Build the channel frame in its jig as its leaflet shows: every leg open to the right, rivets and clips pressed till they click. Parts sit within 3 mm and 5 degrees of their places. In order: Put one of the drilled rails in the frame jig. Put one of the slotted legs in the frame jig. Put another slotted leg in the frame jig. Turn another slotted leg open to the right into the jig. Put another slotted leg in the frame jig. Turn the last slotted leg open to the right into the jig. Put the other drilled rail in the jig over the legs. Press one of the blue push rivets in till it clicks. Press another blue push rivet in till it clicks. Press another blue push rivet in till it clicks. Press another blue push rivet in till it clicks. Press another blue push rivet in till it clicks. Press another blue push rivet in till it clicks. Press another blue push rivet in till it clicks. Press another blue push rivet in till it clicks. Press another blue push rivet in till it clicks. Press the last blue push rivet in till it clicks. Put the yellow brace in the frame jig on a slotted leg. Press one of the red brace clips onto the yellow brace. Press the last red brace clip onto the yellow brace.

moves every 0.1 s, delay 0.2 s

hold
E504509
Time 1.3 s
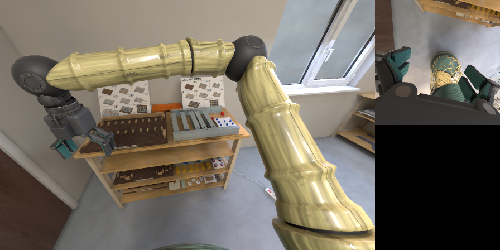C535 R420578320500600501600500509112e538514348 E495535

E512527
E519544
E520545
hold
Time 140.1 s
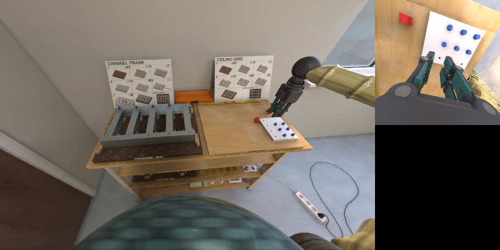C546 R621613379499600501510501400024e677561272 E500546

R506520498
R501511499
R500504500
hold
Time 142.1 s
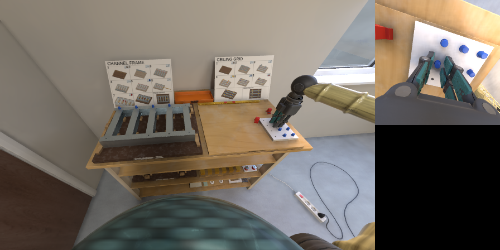C546 R626628378500600501510501400024e678565269 E500546

Re500503501
hold
hold
hold
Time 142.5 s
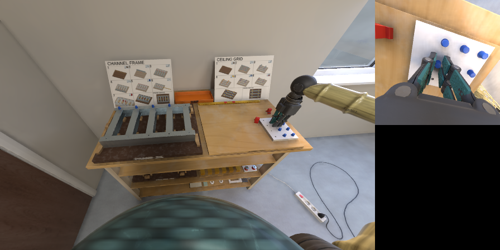C546 R626628378500600501510501401007e679566269 E500546

hold
hold
hold
R499489500
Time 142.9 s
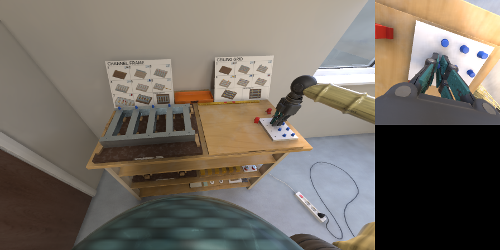C546 R626628378500600501510501401007e679566269 E500546

R497479500
R485476503
R470480506
R453485511
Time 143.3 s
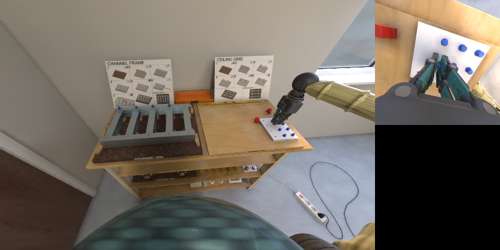C546 R625623378500600501510501401006e678564270 E500546

R441489514
R435492515e479484545
R434494515e477486545
R434495515e473484546
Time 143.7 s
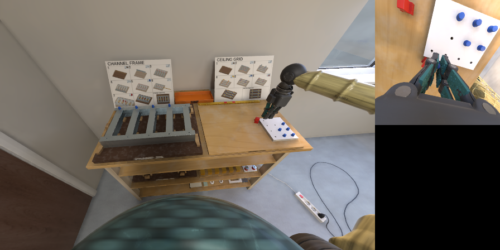C546 R603617383501600501510500401006e671556287 E500546

R435495516e470483546
R434494516e467485546
R434494515
R434495515
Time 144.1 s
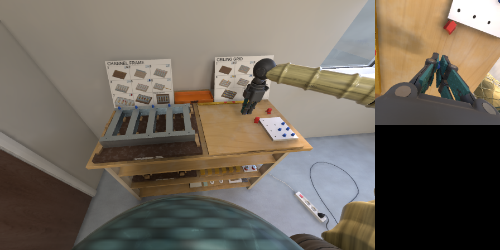C546 R574615390501600500510500401006e658549307 E500546

R434495516
R434495516e456490541
R434495515500500501500e454492539
R434495515e451492537
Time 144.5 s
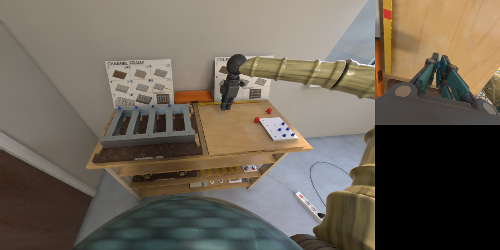C546 R545613397501600500510500401006e639542327 E500546

R435495516e449492534
R437495515e449495531
R441495514e451497527
R450496512
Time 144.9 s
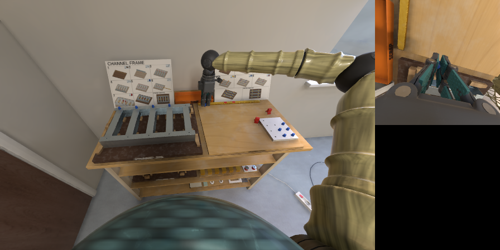C546 R517610403500600499510499401006e616539342 E500546

R460499510
R474503507
R486506504
R494504502
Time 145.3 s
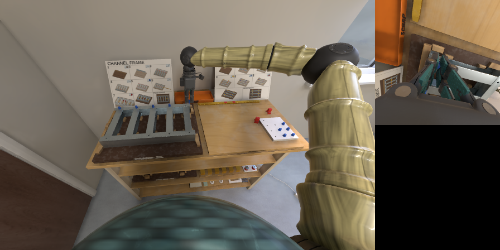C546 R496609408500600500511500401006e601538349 E500546

hold
hold
hold
hold
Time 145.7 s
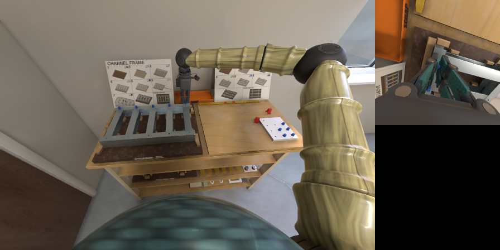C546 R494611408500600500510500401006e599539350 E500546

hold
hold
R501500500
hold
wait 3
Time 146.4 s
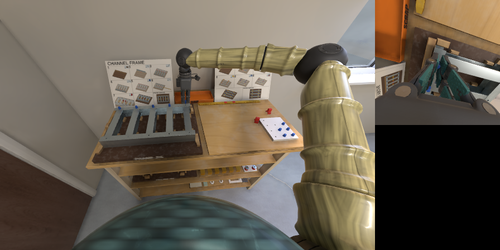C546 R494611409500600500510500401006e600539350 E500546

R500502499
R500505499
R500506500
R499505500
R499505500
R500506499
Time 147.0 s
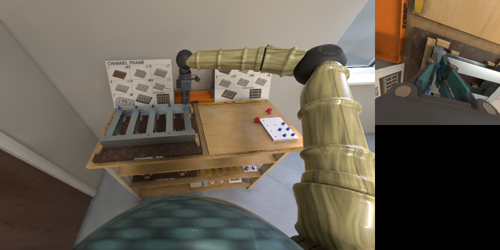C546 R494613408500600500510500401006e599540350 E500546

R500506500
R500506500
R500505499
R500506499
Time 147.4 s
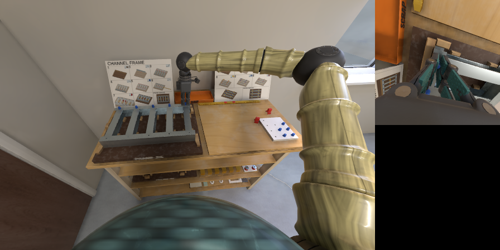C546 R494615408500600500510500401006e599541351 E500546

R500509500
R500511500
R499511499
R499509499
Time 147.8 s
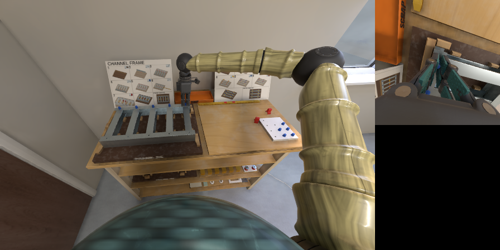C546 R494616409499600501510501401006e600541351 E500546

R499506500
R499504500
R499502499
R499501499
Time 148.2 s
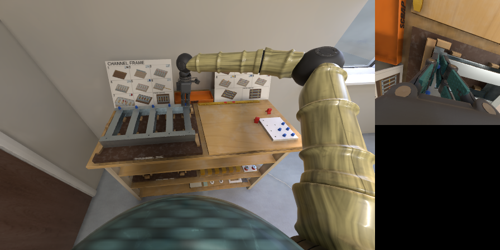C546 R494616409500600501510501401006e599541351 E500546

hold
hold
R499501499500500500519
hold
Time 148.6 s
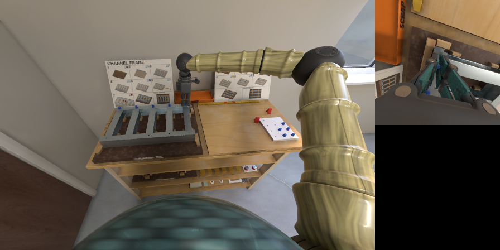C546 R494616408500600501510501401006e599541351 E500546

hold
R500500500
hold
R500499500
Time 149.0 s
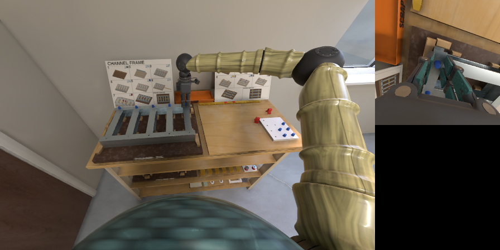C546 R494616408500600501510501401025e599541351 E500546

R500495500
R502486499
R511480496
R526481491
R542487487
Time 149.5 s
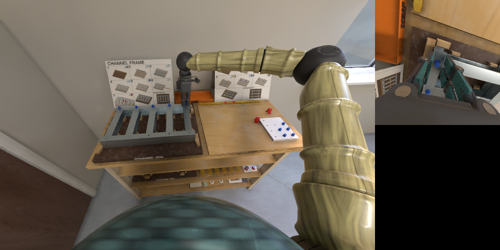C546 R495612408500600501510501401025e602538349 E500546

R554493484e547501476
R559497482e551505472
R561499481e552506468
R561500480e550506465
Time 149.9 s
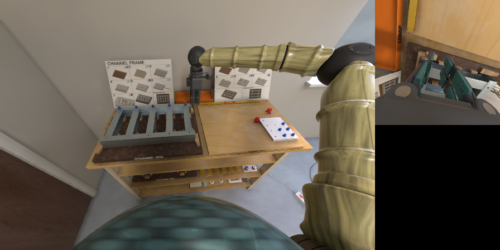C546 R515607402499600501510501401025e621538338 E500546

R561500480e547506463
R561500481499500499500e545509462
R560499481e543511460
R560500481
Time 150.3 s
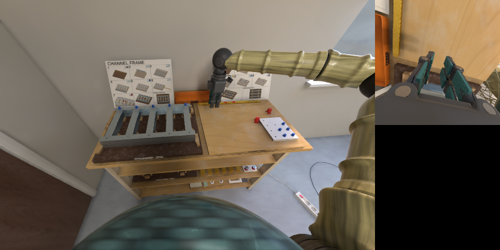C546 R542607394499600501510501401025e643541322 E500546

R561500481
R561500481
R561500481
R561499481
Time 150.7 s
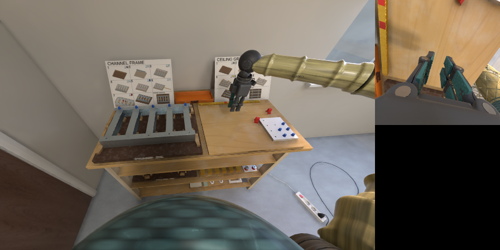C546 R568607386500600501510501401025e661547302 E500546

R561499481e528520453
R560500481e525523454
R561503481
R559507482
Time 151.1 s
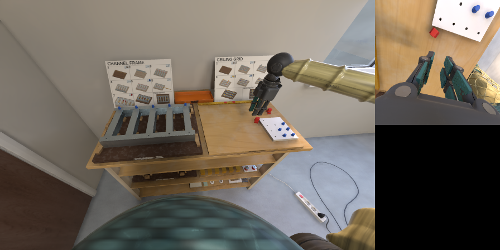C546 R595607377500600501510501401025e673555281 E500546

R553512483
R544519486
R531525491
R518525495
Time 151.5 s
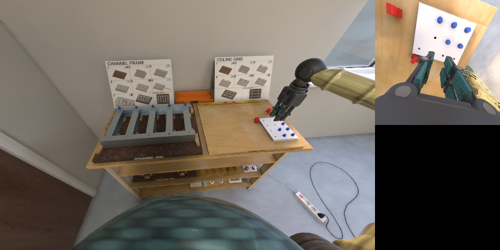C546 R620611370500600501510501401025e680565263 E500546

R508520498
R502513499
R499506499
hold
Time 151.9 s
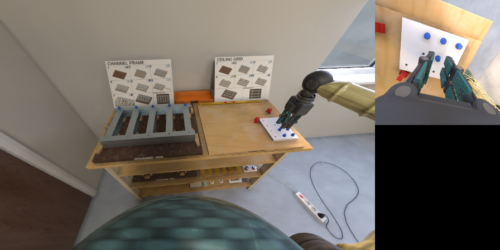C546 R627621368500600500510500401025e681568260 E500546

R500499500
hold
hold
hold
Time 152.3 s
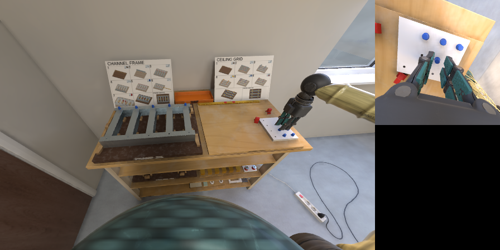C546 R627622368500600500510500401025e681568259 E500546

R498499500
hold
hold
hold
R499506500
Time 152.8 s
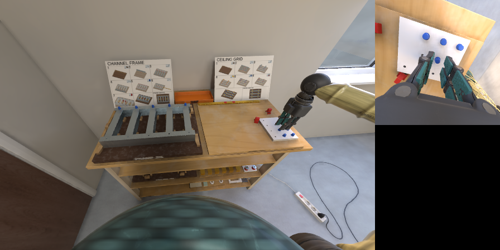C546 R627622368500600500510500401025e681568260 E500546

R499513500501500500500
R499515500
R499512499
R499507499
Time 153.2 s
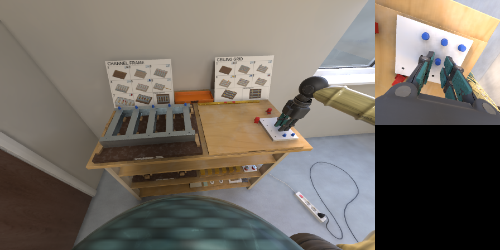C546 R627626368500600501510501401025e681569259 E500546

hold
hold
R499499500500500500475
hold
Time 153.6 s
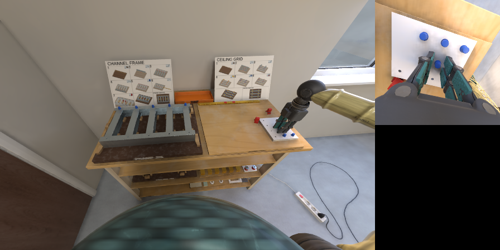C546 R627628368500600501510501401025e681569259 E500546

R499500500
hold
hold
hold
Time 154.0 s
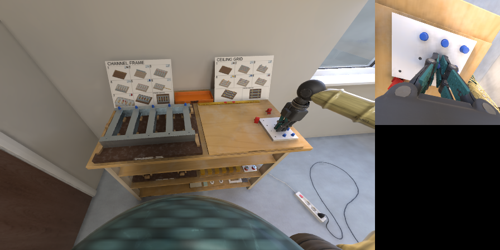C546 R627628368500600501510501401007e681569259 E500546

hold
hold
R499487500
R496474499
R481468498
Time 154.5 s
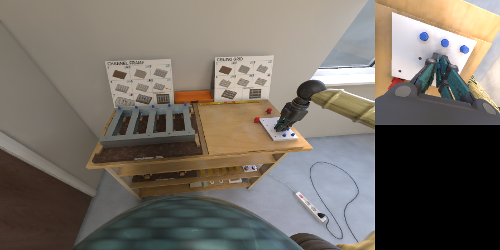C546 R627626368500600501510501401006e681569259 E500546

R464470496
R448478495
R437486494e491486530
R433493493
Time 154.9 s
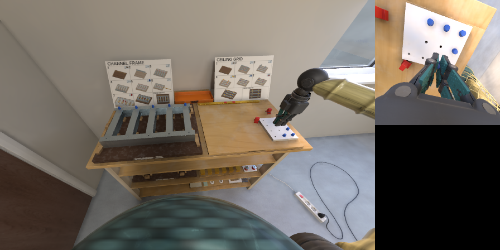C546 R613614366501600501510501401006e679563265 E500546

R433497493
R432498493
R431498493
R431498493e475480546
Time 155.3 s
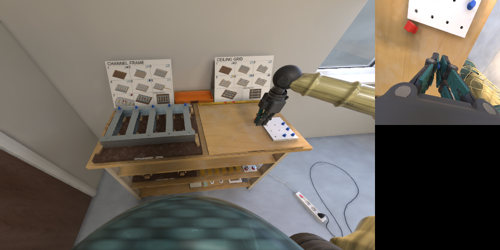C546 R583612363501600501510501401006e673555282 E500546

R431498493e471482548
R432499493
R431499493
R431498493
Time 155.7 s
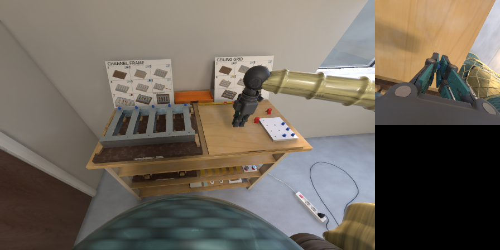C546 R554612360501600501510501401006e660546303 E500546

R431499493e453482548
R431499493e449485547
R432499493e445485544
R431498493e442486541
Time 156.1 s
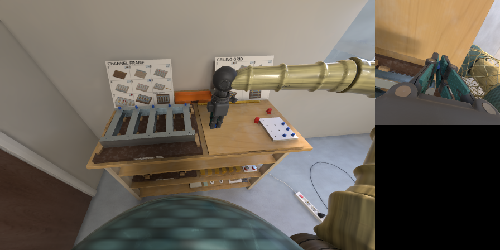C546 R524611356501600501510501401006e639536324 E500546

R431498493e438488538
R431499493e437488534
R432499493e436490530
R431498493500500501500e434491526
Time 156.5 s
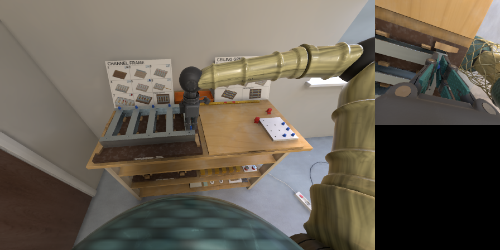C546 R494611353501600501510501401006e612530341 E500546

R431498493e433495523
R431499493
R431499493
R431498493
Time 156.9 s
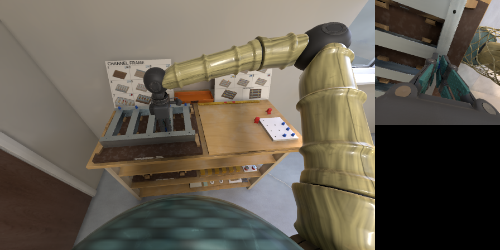C546 R465610349501600500510500401006e582527351 E500546

R431498493
R431499493
R431499493e435505501
R433498493e437508498
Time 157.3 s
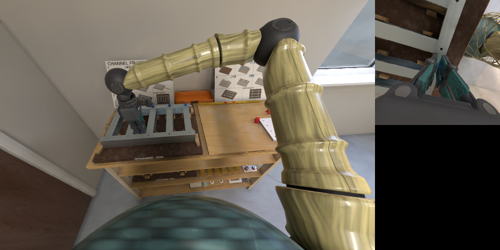C546 R435609346501600500510500401006e552526354 E500546

R437499494
R446500495
R457501496
R472504498
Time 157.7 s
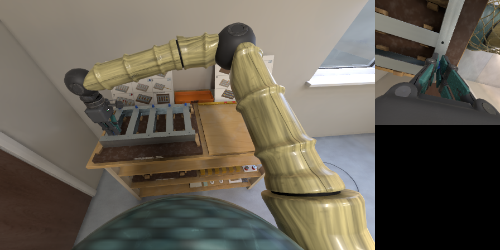C546 R408609343501600500510500401006e527528352 E500546

R484507499500500501500
R493505501
hold
hold
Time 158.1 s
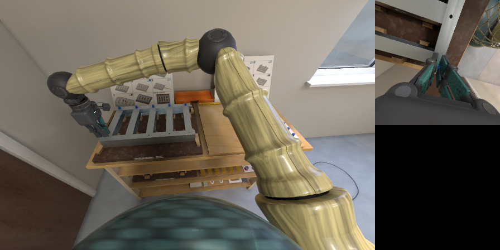C546 R400611342500600500510500401006e518531351 E500546

hold
R499500500
hold
hold
hold
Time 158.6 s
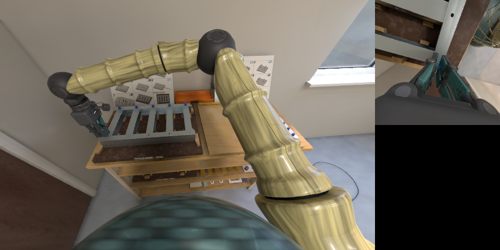C546 R400611342500600500510500401006e518531351 E500546

R500502500
R500504500
R500505500
R500506500
R500506500
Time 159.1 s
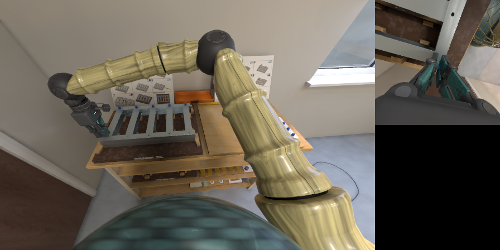C546 R400612342500600500510500401006e518532351 E500546

R500506500
R500509500
R500511500500500500500
R500514500
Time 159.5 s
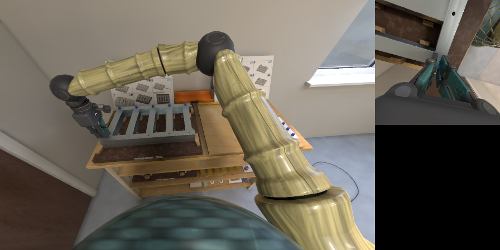C546 R399613343500600500510500401006e518532351 E500546

R500516500
R499501500
hold
R500501500
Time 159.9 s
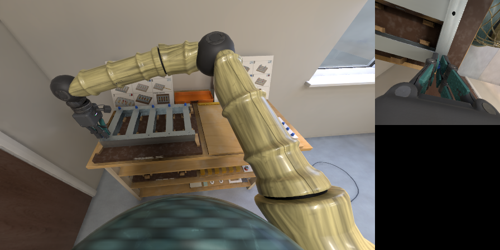C546 R399613343499600501510501401006e518532352 E500546

hold
hold
hold
R500495499
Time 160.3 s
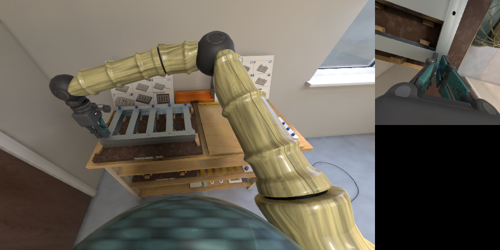C546 R399613342499600501510501401006e518532351 E500546

R501491499
R501492500
R500497500
hold
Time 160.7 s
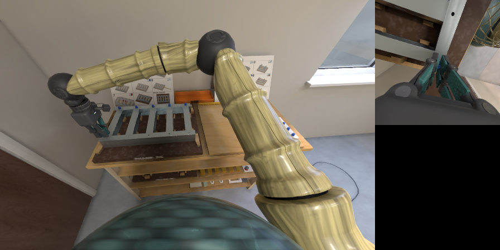C546 R400611342500600500510501401006e519531351 E500546

hold
hold
hold
hold
R501500500
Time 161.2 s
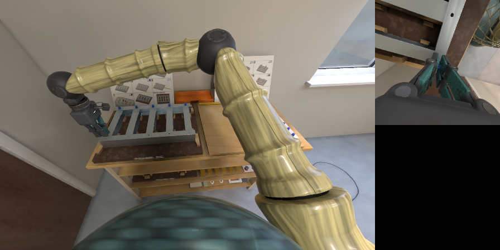C546 R400610342500600500510500401006e519531351 E500546

hold
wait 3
R500502500
R501504500
R501506500500501500500
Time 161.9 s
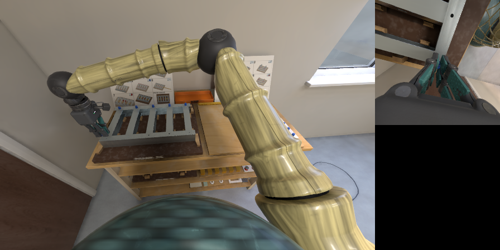C546 R400610342500600500510500401006e519531351 E500546

R500506500
R500506500
R500505500
R500505500
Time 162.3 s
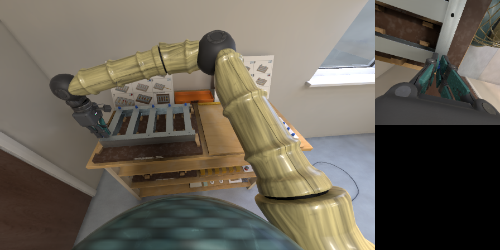C546 R400613342500600500509500400006e519532351 E500546

R500506499
R500507500
R500506500
R500505500
